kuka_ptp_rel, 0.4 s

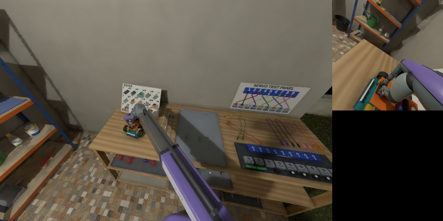R joints -38 86 291 26 -58 -47, 665 588 935, 0 0 -100, 23 97 0, 0, tips 15 38 121, 17 58 121, 6 36 86, -8 31 78, -18 32 71. Torso joints 691. Base. Camera 37 186 1680, 75 13 -65, 17 -99 0

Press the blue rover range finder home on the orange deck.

PTP_REL {A1 0.00, A2 0.60, A3 0.1, A4 -0.21, A5 -0.68, A6 0.42}
SET_thumb({thumb_x -1.0, thumb_y -0.4, thumb_z 0.1})
